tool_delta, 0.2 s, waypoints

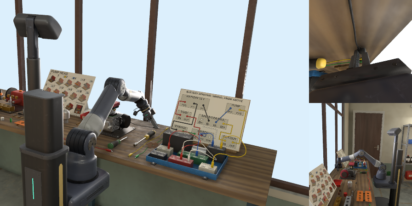R 55 659 1854, 57 82 -5, 10 0 100, 10. Base. Camera 674, 2 26 96, 100 -7 0

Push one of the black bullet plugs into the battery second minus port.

R495501495499499501490 B500500500
